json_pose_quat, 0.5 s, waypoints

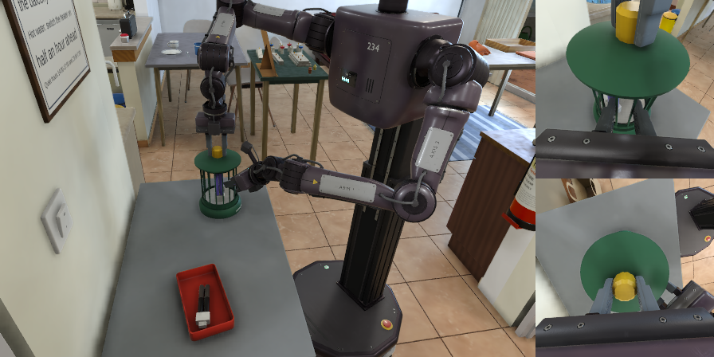R 445 -240 210, 0 0 -100, -83 56 0, 32. L 428 -189 121, 25 -79 -56, -95 -31 0, 25. Base. Camera 864 635 746, -48 -68 -55, -83 56 3
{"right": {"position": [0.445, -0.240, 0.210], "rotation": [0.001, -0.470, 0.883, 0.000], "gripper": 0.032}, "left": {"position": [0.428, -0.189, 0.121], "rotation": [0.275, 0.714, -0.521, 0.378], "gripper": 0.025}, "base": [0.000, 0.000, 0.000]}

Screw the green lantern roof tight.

{"right": {"position": [0.446, -0.240, 0.209], "rotation": [0.001, 0.099, 0.995, 0.000], "gripper": 0.022}, "left": {"position": [0.427, -0.188, 0.116], "rotation": [0.274, 0.716, -0.521, 0.375], "gripper": 0.015}}
